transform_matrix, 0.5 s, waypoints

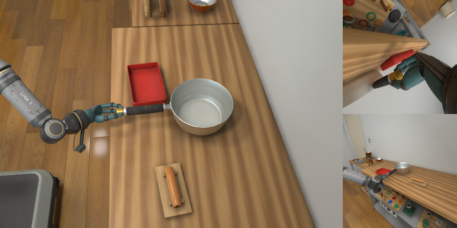R 663 18 66, 100 2 0, -2 92 -39, 19, tips 11 17 104, 20 49 105, 5 50 105. Base. Camera 736 -580 868, 9 58 -81, 99 -11 4
matrix: 0.008 -0.019 1.000 0.663 -0.392 0.920 0.021 0.018 -0.920 -0.392 0.000 0.066; gripper: 0.019; thumb: 0.011 0.017 0.104; index: 0.020 0.049 0.105; middle: 0.005 0.050 0.105
base: 0.000 0.000 0.000

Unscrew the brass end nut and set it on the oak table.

matrix: 0.015 -0.007 1.000 0.663 -1.000 -0.026 0.014 0.018 0.026 -1.000 -0.007 0.068; gripper: 0.005; thumb: 0.011 0.033 0.100; index: 0.019 0.041 0.102; middle: 0.005 0.042 0.102
